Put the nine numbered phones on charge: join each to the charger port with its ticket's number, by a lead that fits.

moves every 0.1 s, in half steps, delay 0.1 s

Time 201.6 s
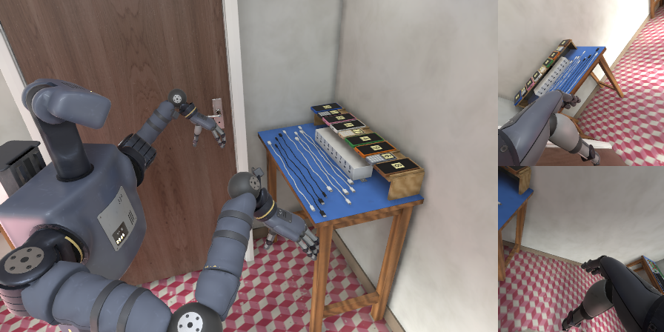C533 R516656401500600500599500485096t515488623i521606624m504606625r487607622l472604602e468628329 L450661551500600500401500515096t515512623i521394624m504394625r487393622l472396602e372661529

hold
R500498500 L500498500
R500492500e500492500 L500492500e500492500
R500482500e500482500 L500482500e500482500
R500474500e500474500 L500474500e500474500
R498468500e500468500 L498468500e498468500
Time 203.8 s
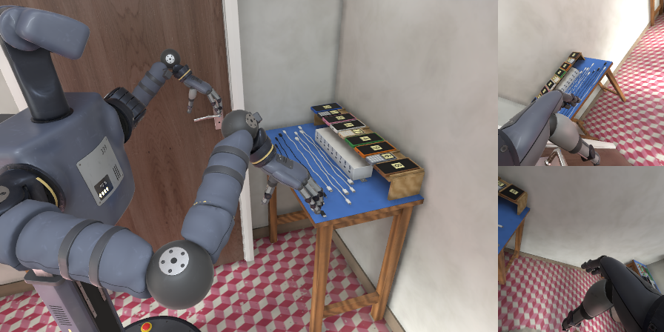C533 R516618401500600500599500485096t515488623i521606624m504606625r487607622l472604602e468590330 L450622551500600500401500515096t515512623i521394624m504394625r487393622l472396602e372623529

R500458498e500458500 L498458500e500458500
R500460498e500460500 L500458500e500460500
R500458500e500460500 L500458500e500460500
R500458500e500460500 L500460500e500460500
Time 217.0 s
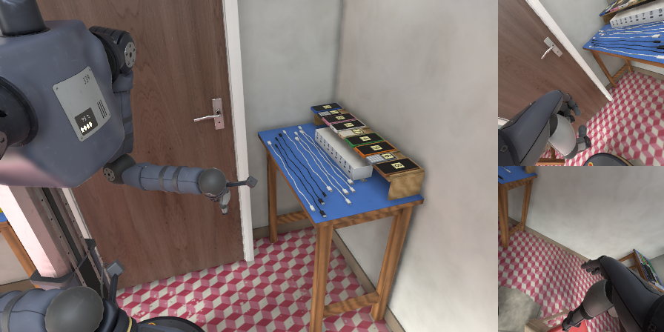C533 R461648325500600500600500502096t515488623i521606624m504606625r487607622l472604602e362617338 L475666455500600509504509400010t517471606i518435608m506456575r490460566l479461560e402625455

B541500500
B548500500
B554500500
B559500500
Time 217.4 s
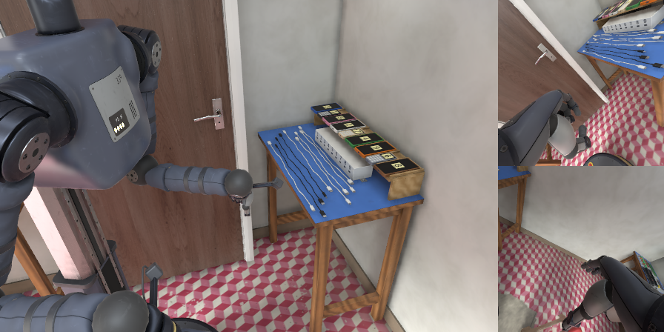C533 R477648322500600500600500502096t515488623i521606624m504606625r487607622l472604602e375617336 L491666452500600509504509400010t517471606i518435608m506456575r490460566l479461560e415625453

B563500500
B566500500
B569500499
B572500499
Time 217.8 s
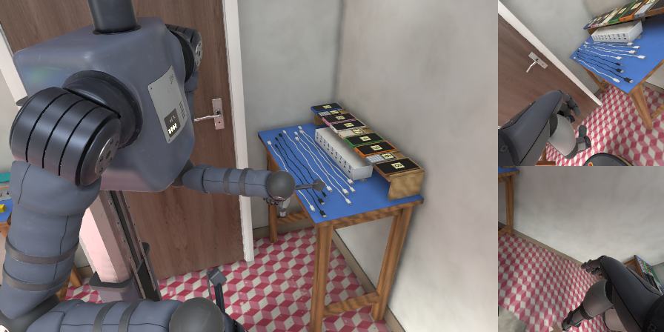C533 R508648317500600500600500502096t515488623i521606624m504606625r487607622l472604602e409617331 L522666448500600509504509400010t517471606i518435608m506456575r490460566l479461560e449625448

B574500500
B574500500
B573500500
B572500500
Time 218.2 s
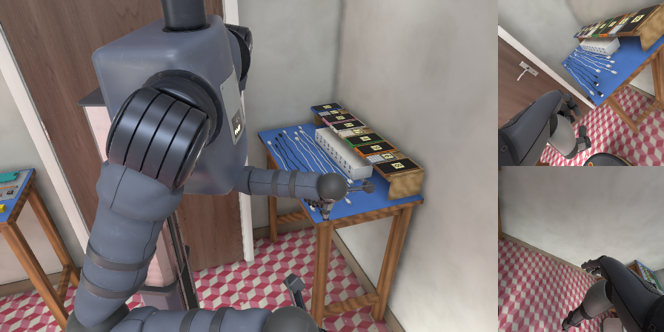C533 R539648313500600500600500502096t515488623i521606624m504606625r487607622l472604602e439617326 L554666443500600509504509400010t517471606i518435608m506456575r490460566l479461560e480625443

B571500500
B568500500
B564500500
B560500500
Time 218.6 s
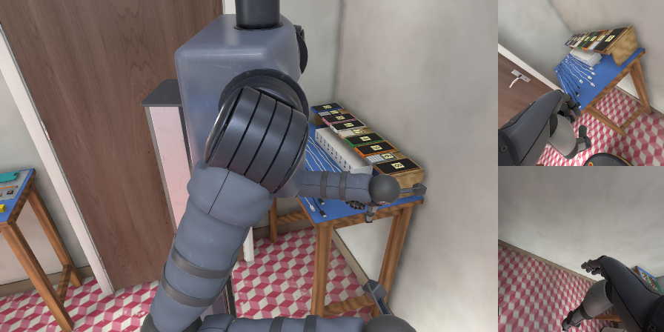C533 R565648309500600500600500502096t515488623i521606624m504606625r487607622l472604602e462617323 L579666439500600509504509400010t517471606i518435608m506456575r490460566l479461560e502625440

B555500499
B549500499
B543500500
B537500500
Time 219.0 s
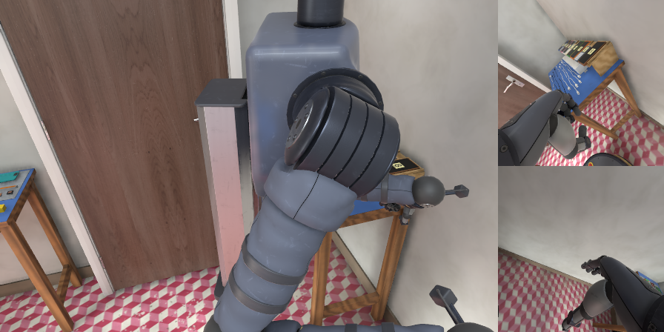C533 R589648305500600500600500502096t515488623i521606624m504606625r487607622l472604602e489617319 L604666435500600509504509400010t517471606i518435608m506456575r490460566l479461560e530625436

B530500500
B523500500
B515500500
B507500500
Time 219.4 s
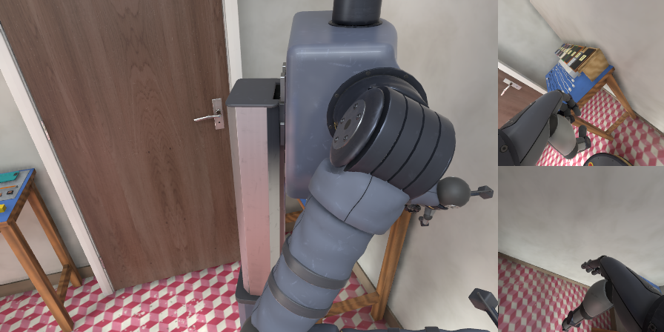C533 R599648303500600500600500502096t515488623i521606624m504606625r487607622l472604602e498617317 L614666434500600509504509400010t517471606i518435608m506456575r490460566l479461560e539625434

B501500498
B496500493
B492500486
B488500480
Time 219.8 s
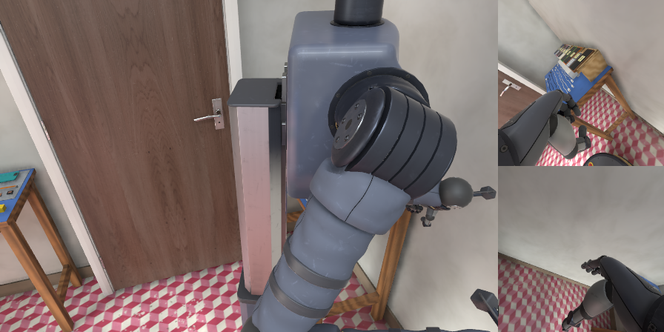C533 R597648302500600500600500500096t515488623i521606624m504606625r487607622l472604602e497617318 L613666432500600509502509400010t517471606i518435608m506456575r490460566l479461560e540625434

B484500473
R496500499 B480500467
L498498500 B477501460
B474501455
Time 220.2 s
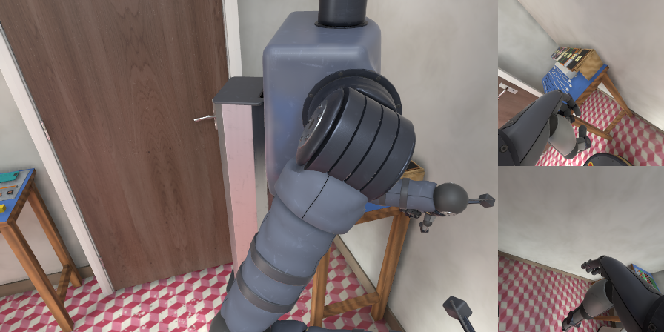C533 R583648298500600500600500493096t515488623i521606624m504606625r487607622l472604602e487617321 L610666427500600509494509401010t517471606i518435608m506456575r490460566l479461560e537625434

B470501450
B467501445
R498498502 B464502439
L498500500 B462502434
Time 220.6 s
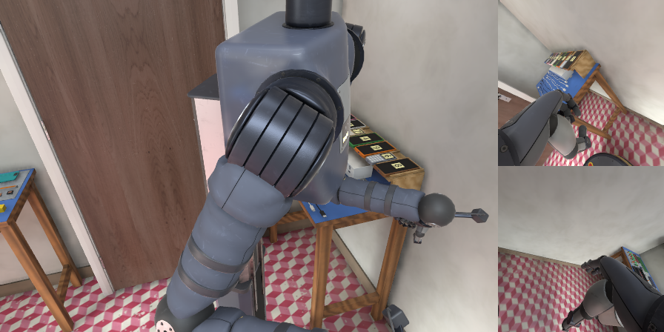C533 R551648293500600500597500475096t515488623i521606624m504606625r487607622l472604602e459617334 L601666415502600509477509403010t517471606i518435608m506456575r490460566l479461560e530625435

B459503431
B457503427
B454503424
B453503422
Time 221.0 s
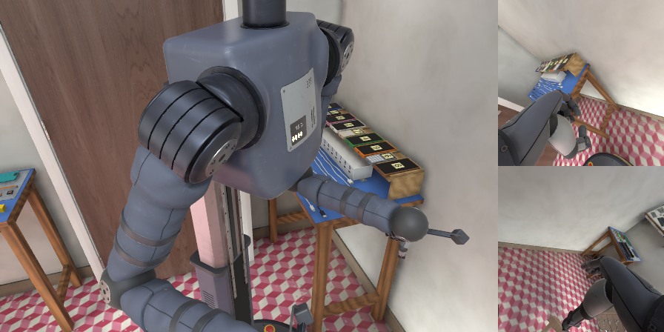C533 R512648295500600500589500455096t515488623i521606624m504606625r487607622l472604602e431617354 L586666403504600508457509410010t517471606i518435608m506456575r490460566l479461560e521625438

B451504418
B450504416
B449504415
R500498502 B449504415
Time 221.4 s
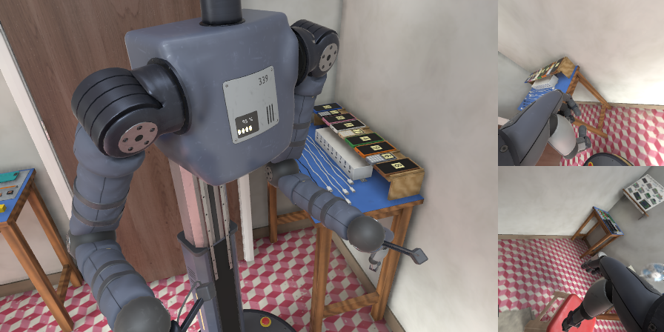C533 R469648307500600500576500435096t515488623i521606624m504606625r487607622l472604602e404617384 L567666394506600507436509424010t517471606i518435608m506456575r490460566l479461560e513625444

B449505413
B449505414
B449505415
R502500500 B449504417
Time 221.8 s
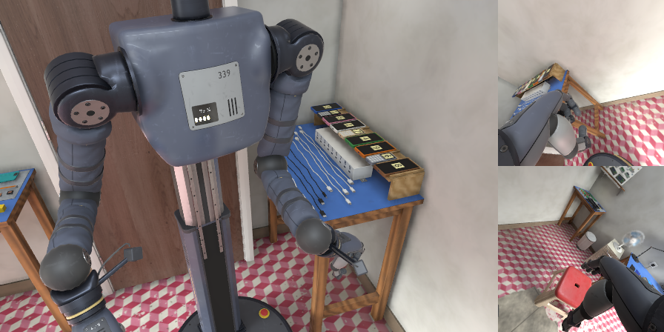C533 R432648327500600500559500419096t515488623i521606624m504606625r487607622l472604602e389617413 L548666389507600505420509440010t517471606i518435608m506456575r490460566l479461560e508625449

B450504418
B451504419
B452504420
B454504424
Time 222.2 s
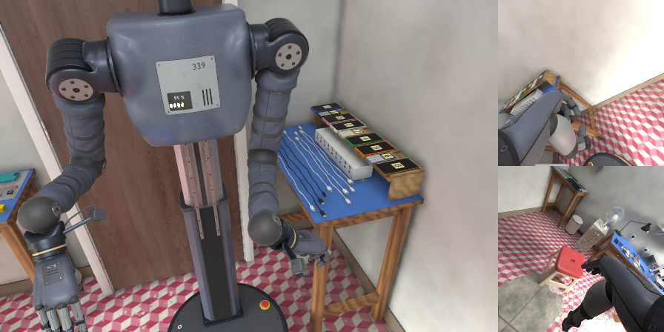C533 R396648363500600500534500406096t515488623i521606624m504606625r487607622l472604602e377617461 L524666390508600503407509464010t517471606i518435608m506456575r490460566l479461560e501625460

B456504428
B459504432
B461503436
B464503441
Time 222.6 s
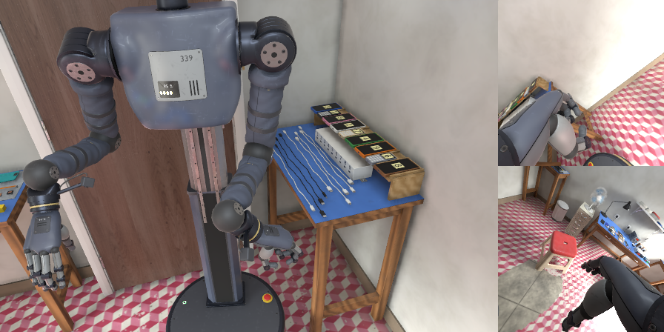C533 R378648392500600500516500401096t515488623i521606624m504606625r487607622l472604602e378617488 L509666395509600501402509483010t517471606i518435608m506456575r490460566l479461560e500625467

B466503445
R502500498 B469502450
B473502457
L502500498 B476502462
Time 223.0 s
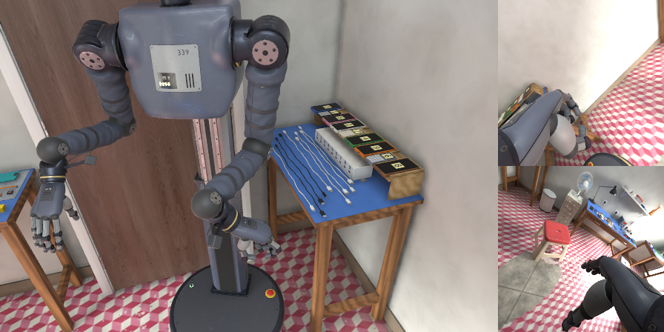C533 R366648422500600500498500400096t515488623i521606624m504606625r487607622l472604602e384617521 L495666402509600500400509500010t517471606i518435608m506456575r490460566l479461560e499625475

R501500496 B480502467
R501500496 B483501475
B487501481
B491501486
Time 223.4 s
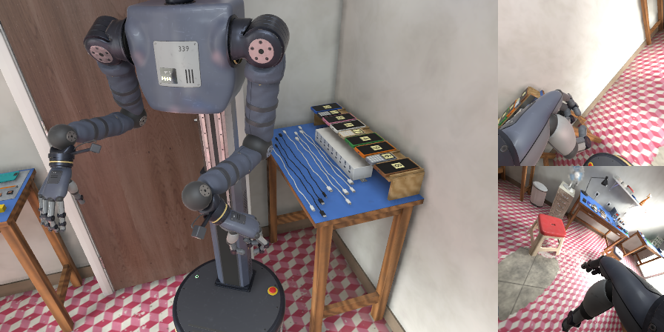C533 R362648436500600500490500400096t515488623i521606624m504606625r487607622l472604602e388617532 L490666406509600499401509508010t517471606i518435608m506456575r490460566l479461560e499625478

R501500496 L502500500 B495501491
hold
L500502498 B500501503
B500501511
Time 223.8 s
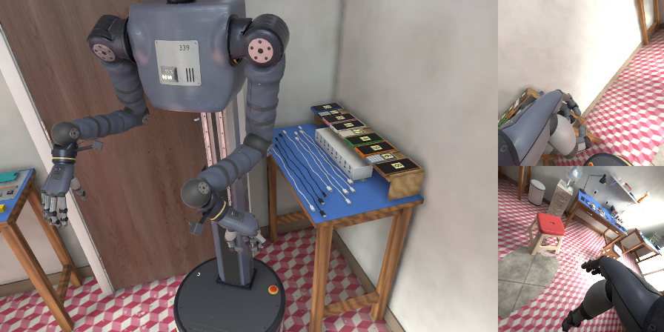C533 R362648440500600500488500401096t515488623i521606624m504606625r487607622l472604602e389617536 L489666407509600499401509510010t517471606i518435608m506456575r490460566l479461560e500625480

R500500500 B500501521
B500501530
B500501539
R502500498 L502500500 B500501547
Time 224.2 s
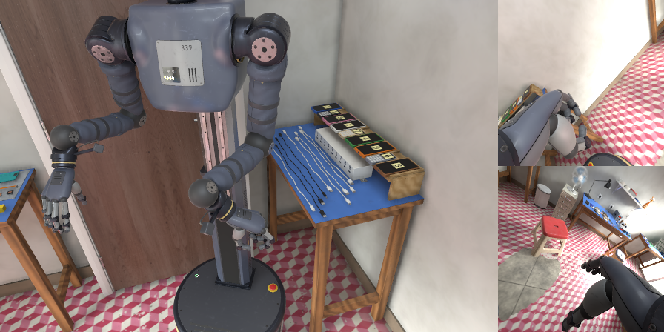C533 R367648431500600500497500400096t515488623i521606624m504606625r487607622l472604602e386617530 L497666410509600500400509501010t517471606i518435608m506456575r490460566l479461560e501625484

B500501555
B500501561
B500501566
L502500500 B499501572
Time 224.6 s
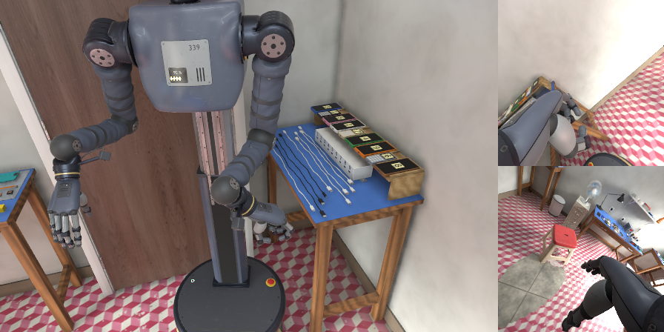C533 R381648416500600500515500401096t515488623i521606624m504606625r487607622l472604602e382617516 L512666418509600501402509484010t517471606i518435608m506456575r490460566l479461560e503625491

B499501576
L502500500500498500500 B499501580
R502500498 B499501583
B499501584
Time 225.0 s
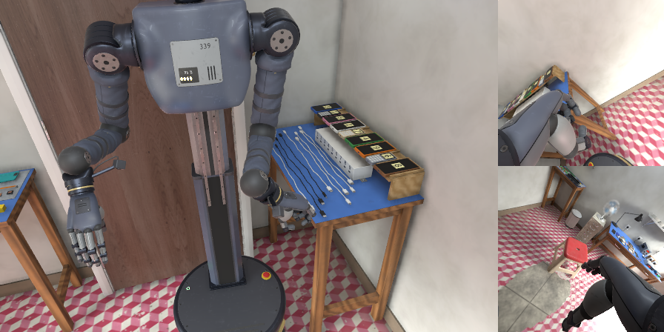C533 R399648402500600500534500406096t515488623i521606624m504606625r487607622l472604602e380617503 L527666431508600503407509464010t517471606i518435608m506456575r490460566l479461560e504625499

B499501585
B499501584
B499501583
B499502581
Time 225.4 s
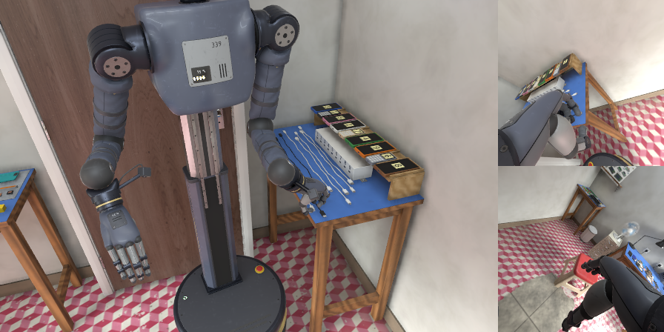C533 R426648390500600500556500417096t515488623i521606624m504606625r487607622l472604602e382617483 L542666450507600505419509442010t517471606i518435608m506456575r490460566l479461560e502625510

B499502578
B499502573
B499502569
R498498502 B499502563
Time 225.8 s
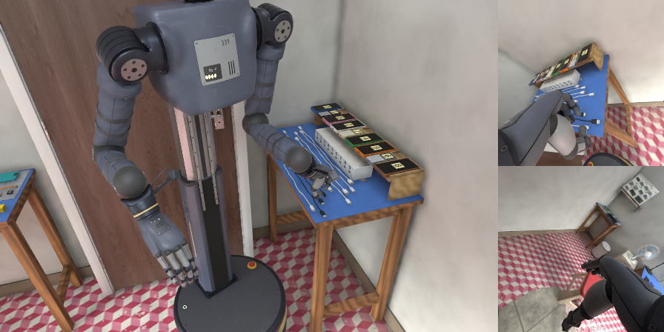C533 R451648386500600500574500432096t515488623i521606624m504606625r487607622l472604602e388617466 L551666470506600506434509425010t517471606i518435608m506456575r490460566l479461560e499625520

B499502557
R498500500 B499502550
B499502543
B500502534
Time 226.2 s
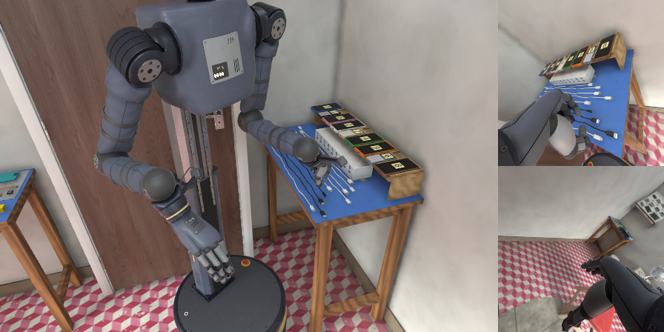C533 R469648386500600500584500445096t515488623i521606624m504606625r487607622l472604602e394617455 L555666486505600507447509415010t517471606i518435608m506456575r490460566l479461560e494625527

L498500498 B500502526
R498500500 L498500498500502500500 B500502517
hold
hold
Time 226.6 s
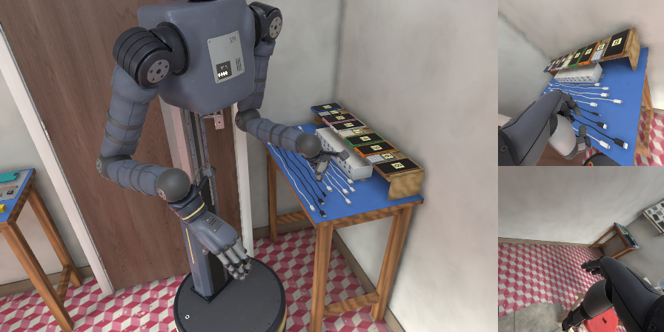C533 R477648387500600500587500451096t515488623i521606624m504606625r487607622l472604602e398617449 L555666492504600508453509412010t517471606i518435608m506456575r490460566l479461560e492625530

hold
hold
hold
L514488503t500498500i500501500e519504506 B500500500
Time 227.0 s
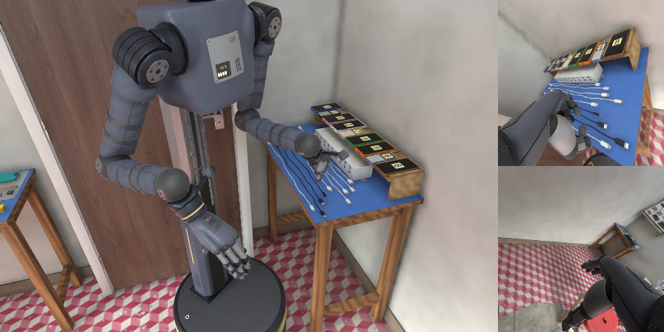C533 R476648387500600500587500451096t515488623i521606624m504606625r487607622l472604602e398617449 L555666492504600508453509412010t517471606i518435608m506456575r490460566l479461560e492625530

L527476508t500497499i500503499m500500499r500500499l500500499e537506510
L552480514t500499500i500501500m500500499r499500500e553506512
L569492523t501496498i501504498m500500499r500500499l500500499e555506510
L565502547t500500501i500500501m500500501r500500501e539502527
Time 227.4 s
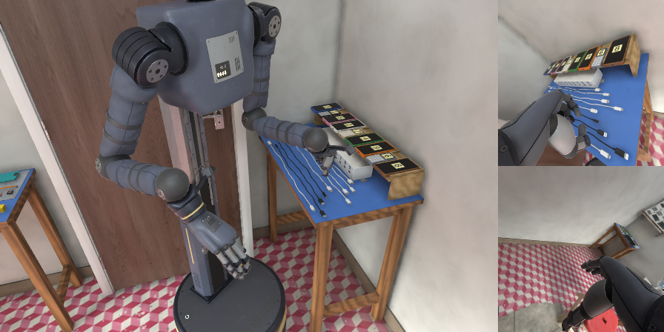C533 R476648387500600500587500451096t515488623i521606624m504606625r487607622l472604602e398617450 L562662494504600508453509412007t518469606i518437607m506457574r490460566l479461559e498626532

L548510572t500501501m500500501e515498551
L513514591e486494571
L482516599l500500501e461488582
L464516599e448480585
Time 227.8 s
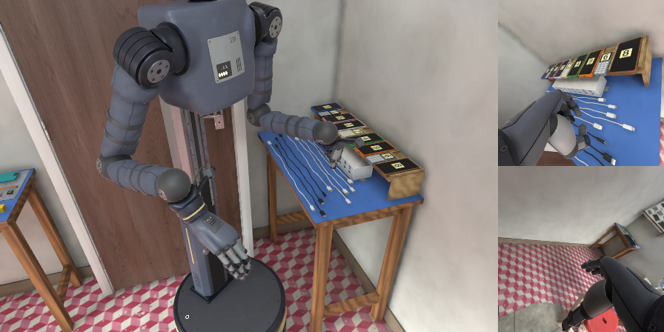C533 R477648387500600500587500451096t515488623i521606624m504606625r487607622l472604602e398617449 L569665512504600507453508412007t518469607i518437608m506457574r490460567l479461559e500625546

L460518596e445472584
L461518594r500500499e445464580
L461518594e446458578
L461518594e460450587
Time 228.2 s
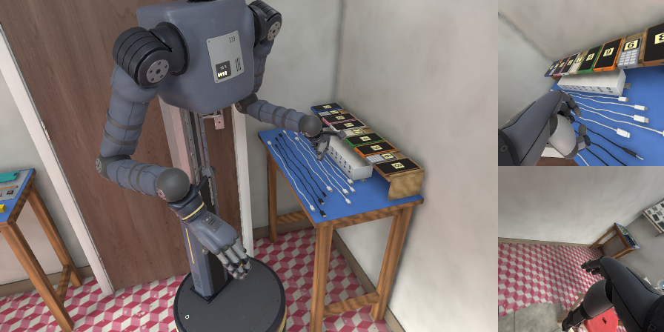C533 R476648387500600500587500451096t515488623i521606624m504606625r487607622l472604602e398617449 L560669532504600507452508412008t518469607i518437608m506457574r490460566l478461560e488618563

L461518594e474444590
L462516588500494500500e472448572
L466514581500486500500e466460542
L471512565500474500500e469480512
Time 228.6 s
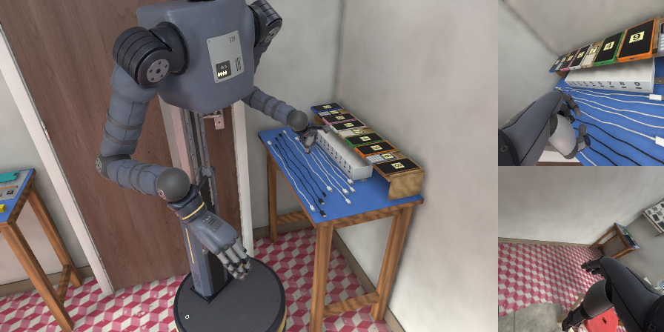C533 R476648387500600500587500451096t515488623i521606624m504606625r487607622l472604602e398617449 L553673551504600507457508410008t518469607i518437608m506457574r490460566l478461560e481607578

L476510554502466500500e479494495
L477510548502462500500e496496501
L477510548500462500500e501496506
L479510551500462500500e499496506
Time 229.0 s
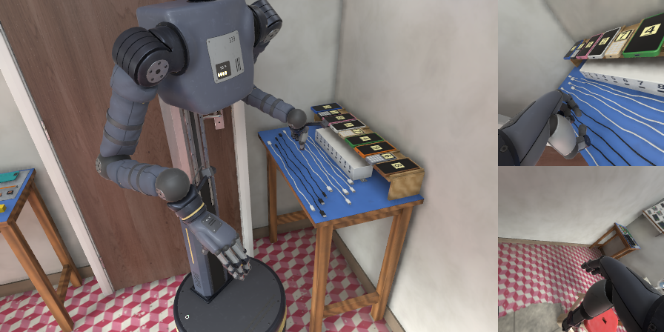C533 R476648387500600500587500451096t515488623i521606624m504606625r487607622l472604602e398617449 L547675562502600508481509402008t518469607i518437608m506457574r490460566l478461560e479606579

L479510551500462502500e504496509
L479510549500462500500e503496505
L479510549500462500500e497500497
L477510548502462500500e501496504
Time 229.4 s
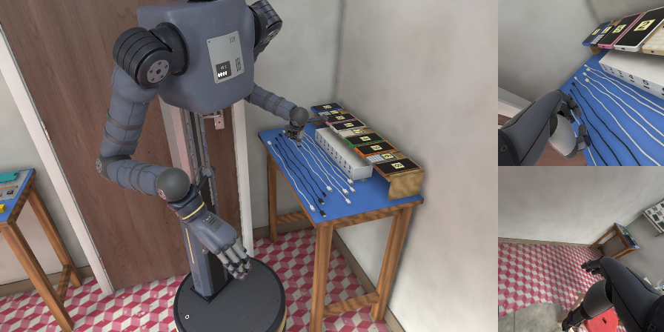C533 R476648387500600500587500451096t515488623i521606624m504606625r487607622l472604602e398617449 L543677572500600508506508401008t518469607i518437608m506457574r490460566l478461560e479605580

L479508549502462500500e505494507
L481508551500462500500e500498500
L479510551500460502500e494504490
L477510548500462502500e494508489
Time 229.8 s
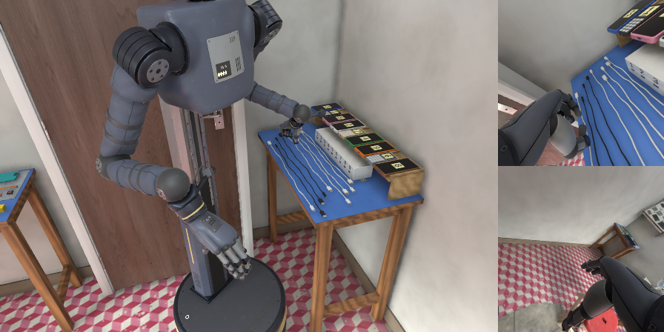C533 R476648387500600500587500451096t515488623i521606624m504606625r487607622l472604602e398617449 L539679582498600508534508406008t518469607i518437608m506457574r490460566l478461560e478604580

L479508547500462500500e496508489
L479508549500462500500
L479510549500462500500
L481510549500462500500
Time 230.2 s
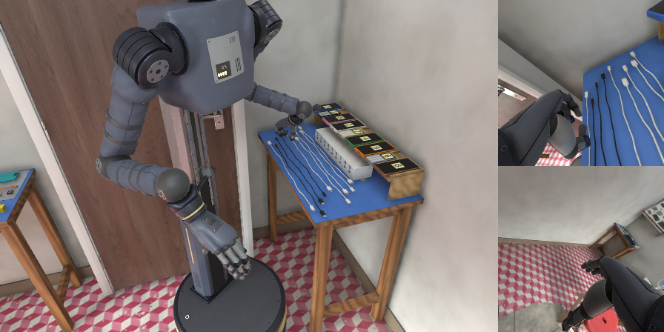C533 R476648387500600500587500451096t515488623i521606624m504606625r487607622l472604602e398617449 L533681594495600506562508422008t518469607i518437608m506457574r490460566l478461560e477606577

L481510549500462500500
L479510549502462500500
L479510549502462500500
L481508551500462500500
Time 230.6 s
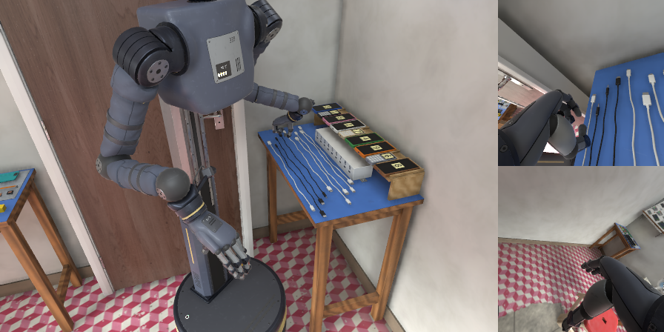C533 R476648387500600500587500451096t515488623i521606624m504606625r487607622l472604602e398617449 L529683604493600505581509442008t518469607i518437608m506457574r490460566l478461560e480608575

L486508552500462500500e525504510
L488508553500462500500
L494506554500462500500
L499506553500462500500e546510504
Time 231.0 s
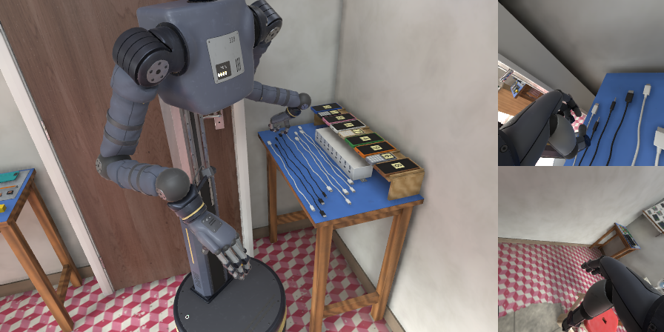C533 R476648387500600500587500451096t515488623i521606624m504606625r487607622l472604602e398617449 L526685615492600502594508467008t518469607i518437608m506457574r490460566l478461560e486609577

L504506554502464500500e556508508
L511504554502464500500
L517502553500464500500
L522502548500468500500
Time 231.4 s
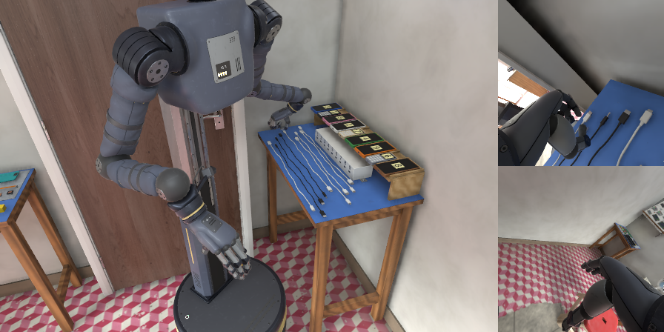C533 R476648387500600500587500451096t515488623i521606624m504606625r487607622l472604602e398617449 L528686625492600501599508491008t518469607i518437608m506457574r490460566l478461560e495610579

L525500544500476500500
L523500534500488500500
L517498524
L508498512
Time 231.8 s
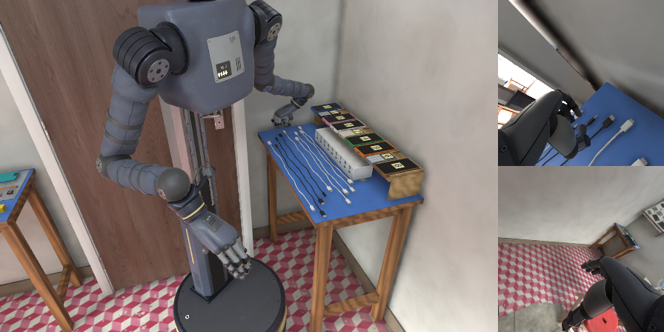C533 R477648387500600500587500451096t515488623i521606624m504606625r487607622l472604602e398617450 L533686634492600499600508505008t518469607i518437608m506457574r490460566l478461560e510608584

L503498505502500500500
hold
hold
L500502500
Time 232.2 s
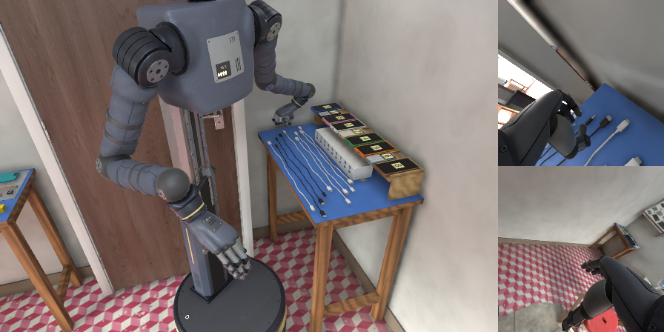C533 R476648387500600500587500451096t515488623i521606624m504606625r487607622l472604602e398617450 L533686635492600500599509505008t518469607i518437608m506457574r490460566l478461560e512607585

R500510500e500512500 L498512500e498510502
R500528500e500528500 L500526500e498528502
R500540500e500542500 L500538500e498542500
R500542500e500544500 L500542498e498544500
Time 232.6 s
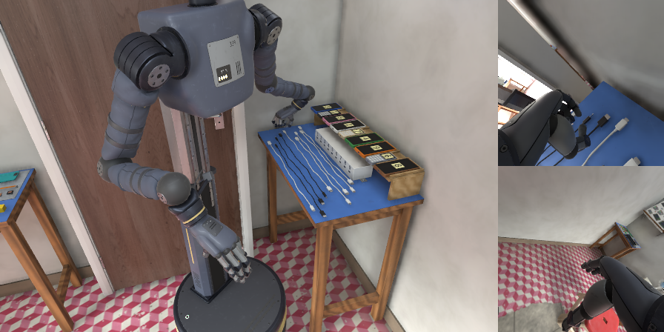C533 R476653387500600500587500451096t515488623i521606624m504606625r487607622l472604602e398622450 L533691635491600500599509505008t518469607i518437608m506457574r490460566l478461560e512612585

R500534500e500538500 L500536498e498538500
R500520500e500522500 L500520500e500522500
hold
hold
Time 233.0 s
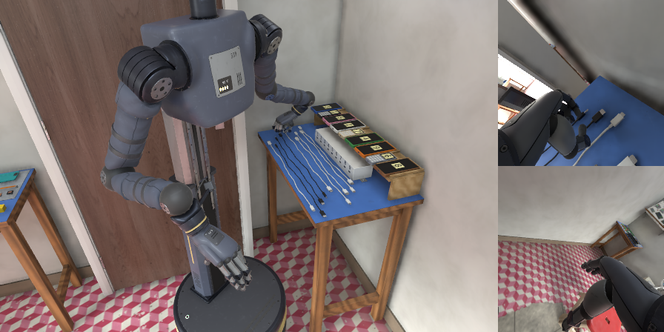C533 R477658387500600500587500451096t515488623i521606624m504606625r487607622l472604602e398627450 L533696635491600500599509505008t518469607i518437608m506457574r490460566l478461560e512617585

hold
hold
L500500500
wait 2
L497512516500494500500
L494522529500486500500
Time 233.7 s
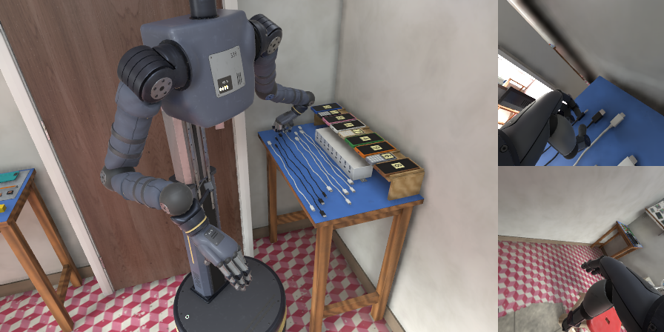C533 R476658387500600500587500451096t515488623i521606624m504606625r487607622l472604602e398627450 L533696635491600500599509506008t518469607i518437608m506457574r490460566l478461560e514616585

L495526530500486500500
L498528520500490500500
L497522512500494500500
L495512503e587456505
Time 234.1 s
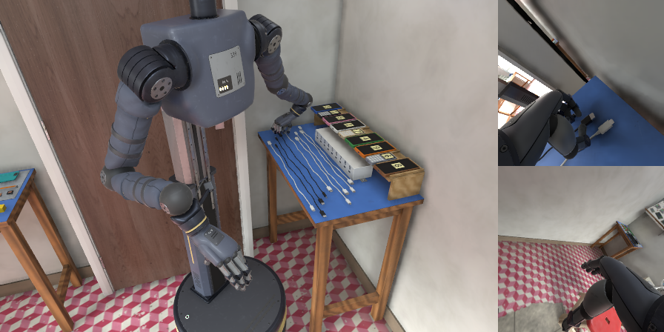C533 R477658387500600500587500451096t515488623i521606624m504606625r487607622l472604602e398627450 L532702640492600499599508514008t518469607i518437608m506457574r490460566l478461560e526612587

Le561468503
hold
hold
L498498500
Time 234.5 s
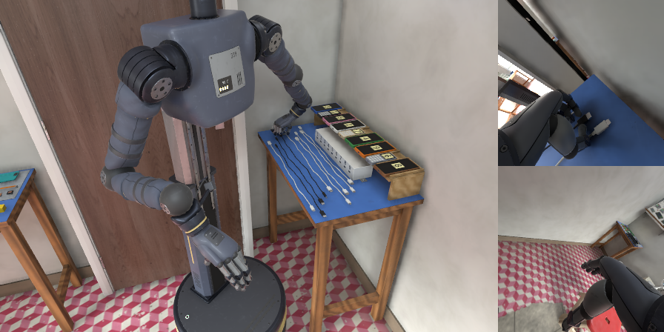C533 R477658387500600500587500451096t515488623i521606624m504606625r487607622l472604602e398627450 L532703640492600498599508515008t518469607i518437608m506457574r490460566l478461560e538605588

hold
hold
Lt500501500i500499500e472518498
Lt500502500i500498500e449530497
